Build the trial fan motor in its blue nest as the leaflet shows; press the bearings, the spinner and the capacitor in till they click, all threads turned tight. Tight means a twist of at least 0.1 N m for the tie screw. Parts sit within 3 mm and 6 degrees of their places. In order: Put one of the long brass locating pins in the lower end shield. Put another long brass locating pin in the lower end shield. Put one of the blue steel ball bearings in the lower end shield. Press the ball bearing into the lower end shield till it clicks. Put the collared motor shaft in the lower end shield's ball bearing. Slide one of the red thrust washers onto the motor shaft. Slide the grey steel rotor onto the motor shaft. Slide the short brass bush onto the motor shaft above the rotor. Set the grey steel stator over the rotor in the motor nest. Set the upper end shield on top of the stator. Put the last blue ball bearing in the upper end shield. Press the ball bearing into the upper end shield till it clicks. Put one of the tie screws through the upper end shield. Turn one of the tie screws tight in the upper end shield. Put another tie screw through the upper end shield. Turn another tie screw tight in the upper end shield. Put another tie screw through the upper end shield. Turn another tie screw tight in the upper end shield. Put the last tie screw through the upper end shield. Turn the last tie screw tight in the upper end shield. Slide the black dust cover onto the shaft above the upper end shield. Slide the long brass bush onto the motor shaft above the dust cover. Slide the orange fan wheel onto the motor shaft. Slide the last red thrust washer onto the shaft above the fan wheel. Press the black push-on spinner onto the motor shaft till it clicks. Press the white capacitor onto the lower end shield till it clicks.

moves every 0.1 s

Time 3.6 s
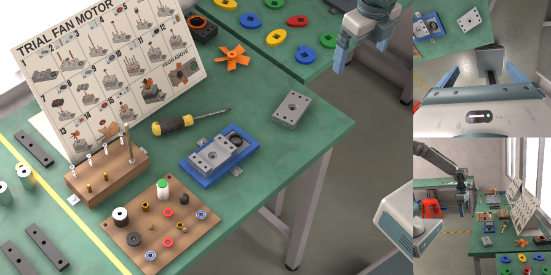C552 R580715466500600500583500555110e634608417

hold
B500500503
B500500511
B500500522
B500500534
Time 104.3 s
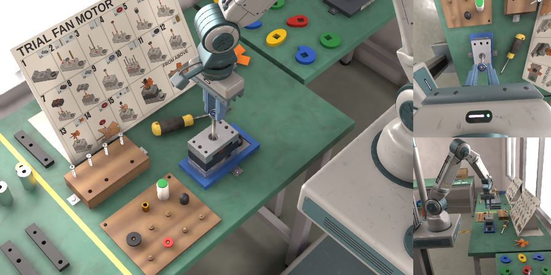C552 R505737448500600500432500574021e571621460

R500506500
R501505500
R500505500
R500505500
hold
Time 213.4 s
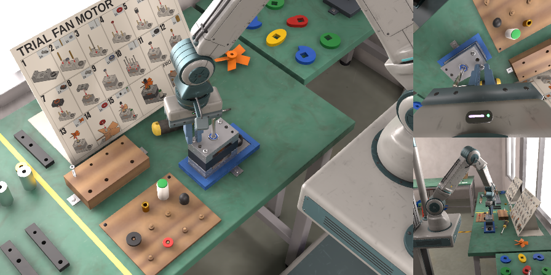C552 R494755445500600500405500470009e552631459

R499500500500534500500
R499500500500555500500
R499500500500559500500
R499500500499560500500
R498500500499559500500
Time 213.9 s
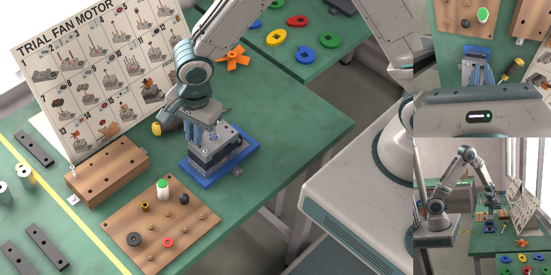C552 R494755445500600499423500564009e550628450

R498500500500559500500
R498500500500560500500
R498500501500560500500
R498500501500559500500
R497501501500559500500
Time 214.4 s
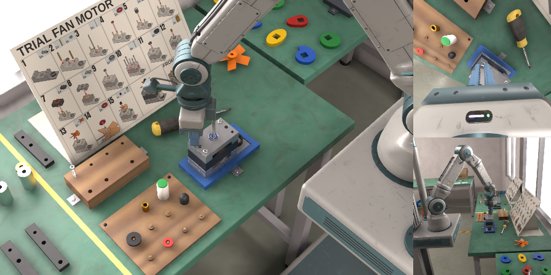C552 R494754444500600499521501598009e548627439

R497501501500559500500
R498501502501560500500
R498501503501560500500
R498501503501560500500
R498501503501559500500
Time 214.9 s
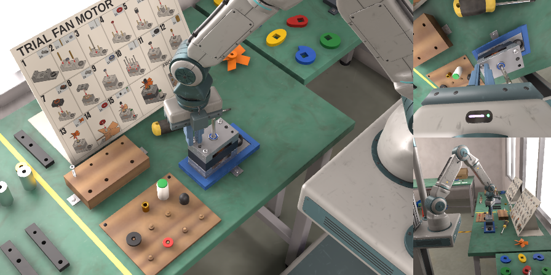C552 R494754444500600499597500526009e546627429

R499501503501559500500e495503476
R499501503501560500500
R500501503501560500500
R500501503500560500500
R500501503500559500500
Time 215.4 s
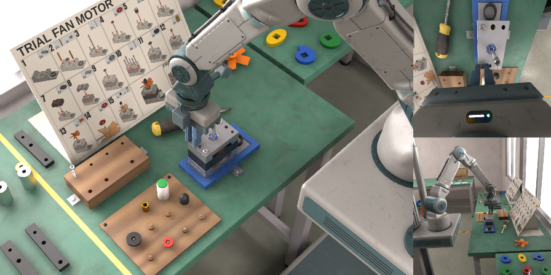C552 R494754444499600499567500426009e544629418

R501501503501559499500
R501502503501560499500
R501502503501560499500
R501502502500559499500
R501502502500555499500
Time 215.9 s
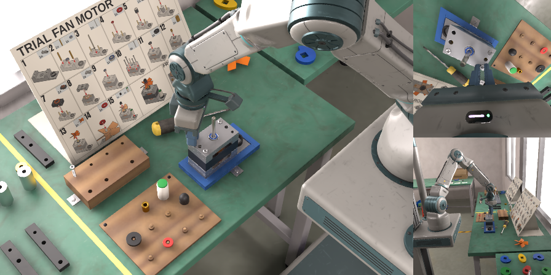C552 R493754445499600499466499406009e542633406

R501502501501535499500
R501502501501513500500
hold
hold
R500500500500500500500
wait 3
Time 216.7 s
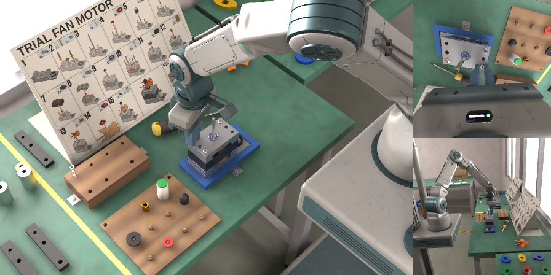C552 R494754445499600500448499415009e541634402

R501500501500477500510
R501501501500453500500
R500500501500444500500
R500499500500443501500
R500499500500442501500
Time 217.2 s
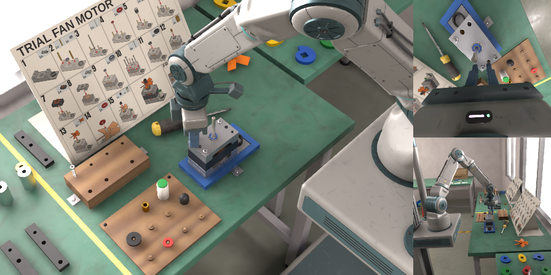C552 R494755445499600500523500403019e543631411

R500500500500442501500
R499500500500442501500
R500499500501442500500
R501499501501442500500
R500500500500443500500
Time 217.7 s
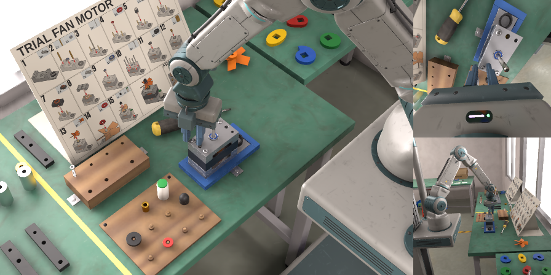C552 R494754445499600500597501476019e545628422

R500500500500443500500
R500500500500442501500
R501500500500442500500
R500499501500443500500
R499499500500443500500
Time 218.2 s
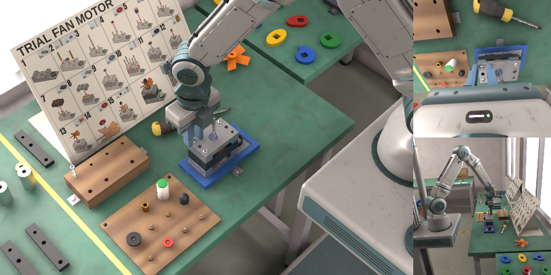C552 R494755445499600500566500575019e547626433

R500500500500442500500
R501500500500442500500
R500500500500442501500
R500500500500443501500
R500500500500443500500
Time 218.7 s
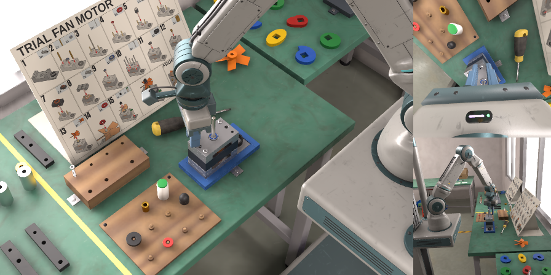C552 R494755445499600500464500593019e549627444

R500500500501442500500
R500500501500442500500
R501500500500443500500
R500500501500443501500
R500500500500442501500
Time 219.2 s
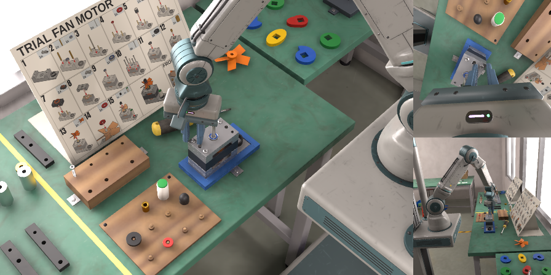C552 R494755445499600500401499511019e551630455

R500499500500450500481
R500500500500491500500
R500501500500534500500
R500500499500555500500
R499500499500559500500
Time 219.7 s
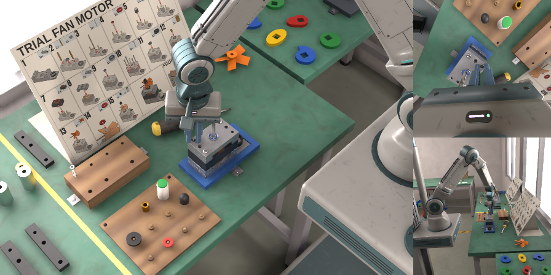C552 R494755445499600500401499515009e551629455

R499500499500559500500
R498500499499559500500
R498500499499559500500
R497500500500559500500
R497500500500559500500
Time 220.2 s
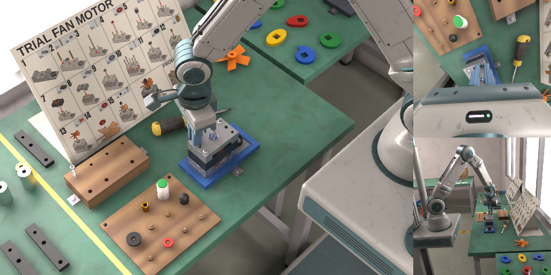C552 R495755445500600500468500595009e549627444

R496501501500559501500
R496501501500559501500
R496501502500559501500
R497501503501559500500
R497501503501559500500
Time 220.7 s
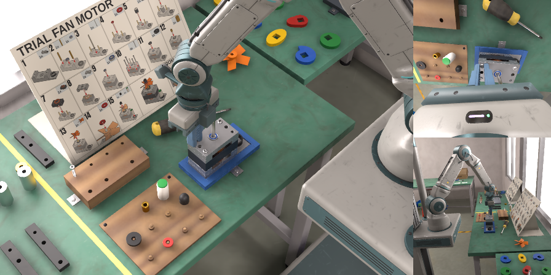C552 R494754444500600499569501572009e547626433

R498501504501559500500
R498501504501560501500
R499501504501560500500
R499501505501559500500
R500501505501559500500
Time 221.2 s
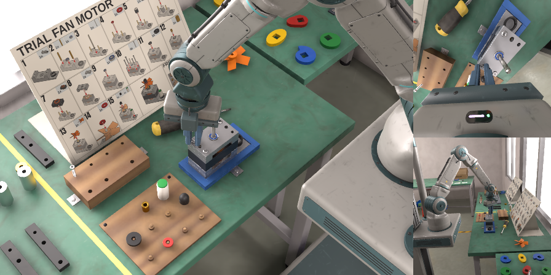C552 R494754444499600499596500471009e545627423

R500501505501559499500
R501501505501559499500
R502501504501560499500
R502501504501560499500e494509473
R501502503501557499500
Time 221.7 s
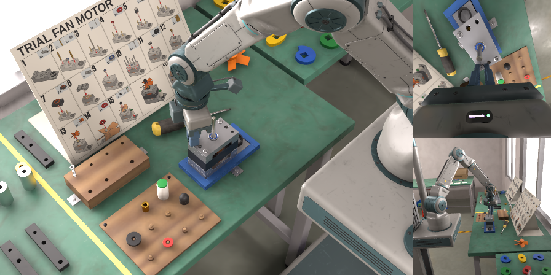C552 R494754445499600499518499402010e543631411

R500501502501543500500
R500501502501528500500
R500501502500521500500
R500501502500521500500
R500500500500496500500
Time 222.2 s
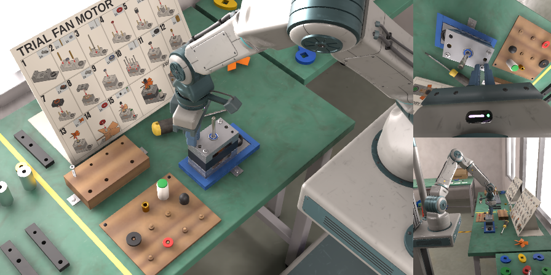C552 R494754445499600499463499407009e541633405

hold
hold
hold
hold
R500501501501476500510
R500503502501451500500
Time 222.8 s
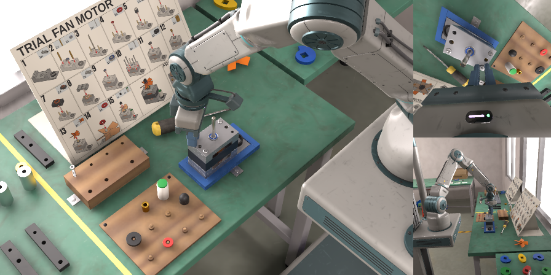C552 R494755445500600500487500401019e542632407

R500502502500442501500
R500501501500441501500
R499501500500441500500
R499501500500445500481
R500501500500466501500
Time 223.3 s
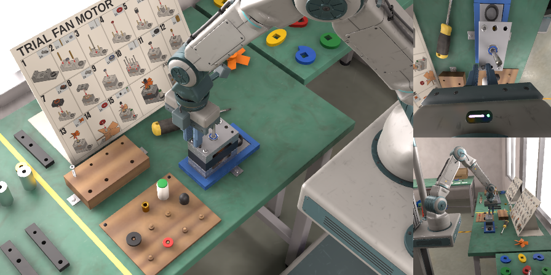C552 R494755445500600500582500442010e544629418

R500501502
R499501502500499500500
R499501502500504500500
R499501502500522500500
R499501502500543500500
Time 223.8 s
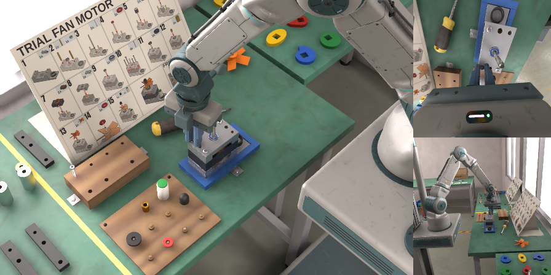C552 R494755445500600500580500441010e544629418

R499501502500552500500
R499501502500553500500
R499501502501549500500
R499501502501545500500
R499501502501542500500
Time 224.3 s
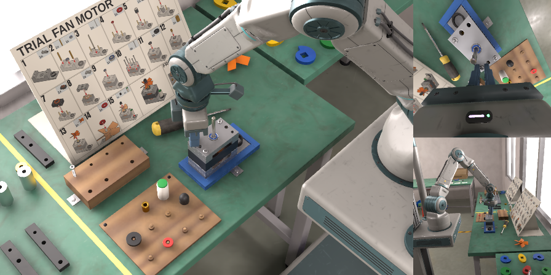C552 R494755445500600500504500400010e542632409

R499501502500538500500
R499501502500534500500
R500501502501529500510
R500501502501518500500
hold
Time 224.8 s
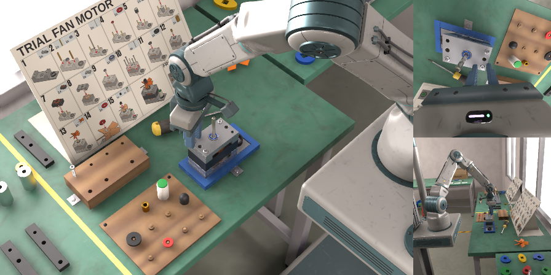C552 R494755445499600500454500411020e541634403

hold
hold
hold
R501494500
R501486500
R500477500
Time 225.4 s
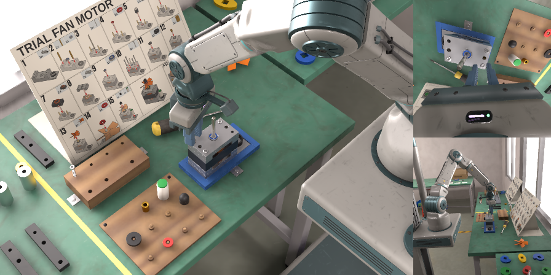C552 R494752445499600500452500412020e542633403

R500471500e514491491
R500469500e514493487
R500470499e513493490
R500470500e512494489
R500471501e511495490
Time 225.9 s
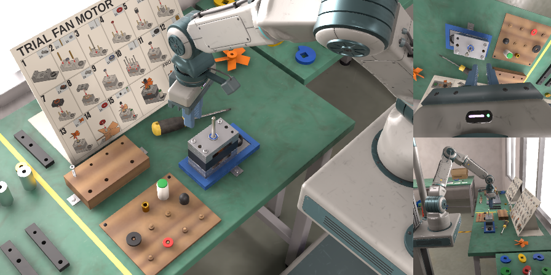C552 R494736445499600500451500413020e550628397

R500477500e509496494
R500483500e506498495
R500491500e502500496
R500497500e500501498
R500500501
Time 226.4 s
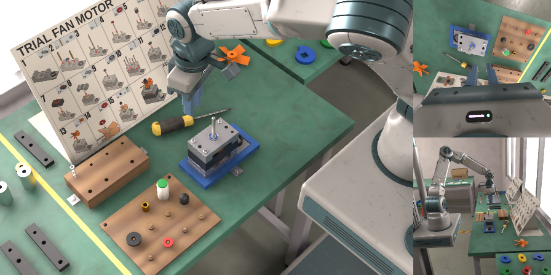C552 R494728445499600500451500413020e553627395

hold
hold
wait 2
R500499500e502503500
Re504506501
Re507509501
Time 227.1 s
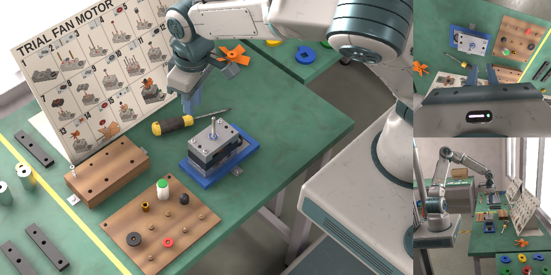C552 R494728445499600500451500413020e554628395

Re508511501
Re508512501
Re508513502
Re508513502
Re507513501
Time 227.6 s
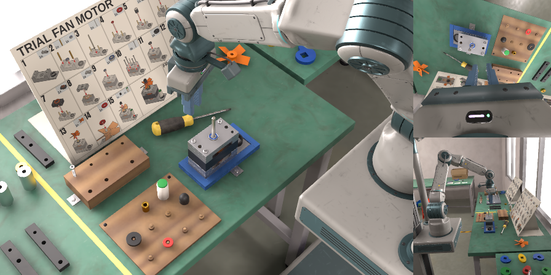C552 R494728445499600500451500413020e558635395

R500500500e505511501
Re504508501
R500501500
hold
hold
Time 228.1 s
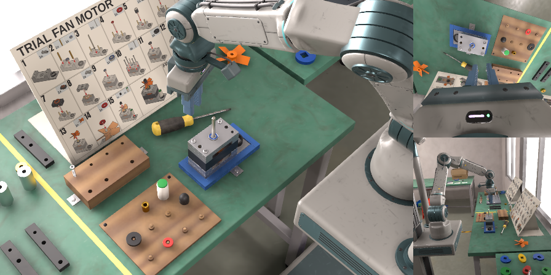C552 R494728445499600500451500413020e560638396

hold
hold
R495503499500494500500e494507497
R488505498500486500500e488512495
R480509496500477500500e483512499
R474512494500470500500
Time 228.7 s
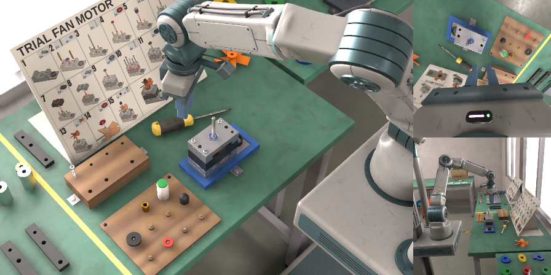C552 R489730444500600500470500405020e556642395

R471513494500466500500
R470514494500465500504
R470514495499465501500
R470514494499464501500
R469513494500464501500
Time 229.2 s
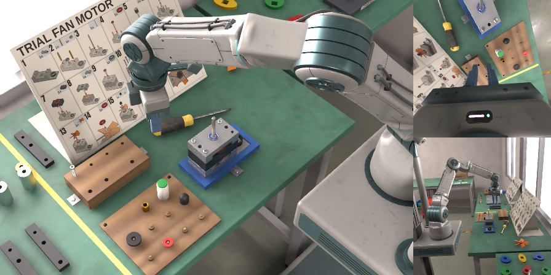C552 R472738441500600500535500406020e544648401

R469513493500465500500
R470514494500465500500
R470514495499465501500
R470513494499464501500
R470513494500464501500
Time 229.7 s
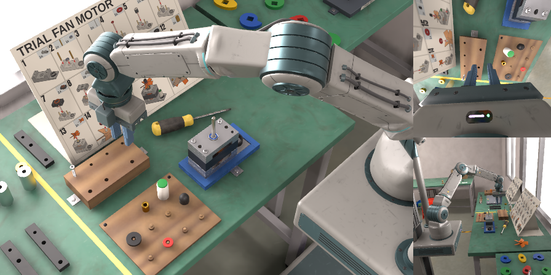C552 R455745438501600500586499449024e533658407

R470514494500465501500e480524509
R470514494500465501500
R469514494500465501500
R469513494499465501500
R471513494499466501500
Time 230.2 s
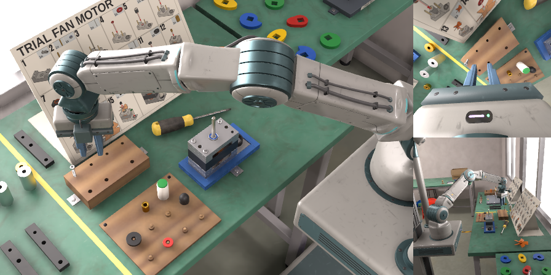C552 R439753435500600500599500513024e522673414

R473512495500468501500
R479509496500475501500
R486506498500484500500
R493503499500492500500
hold
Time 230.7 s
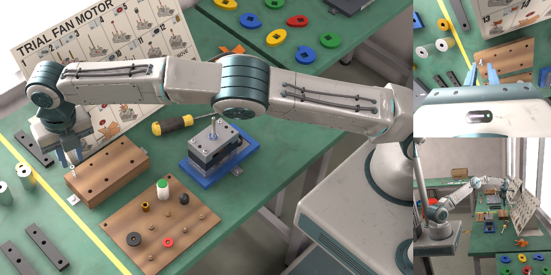C552 R429757433500600500586500551024e515687420

R500500499
hold
R500501499
R499507499500500501500
R499512498
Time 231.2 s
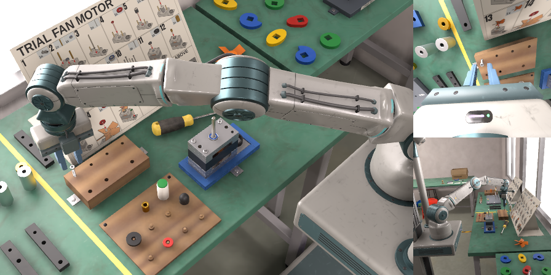C552 R428759432499600500586501551024e515687419

R499512499
R500508500
hold
R500501500
hold
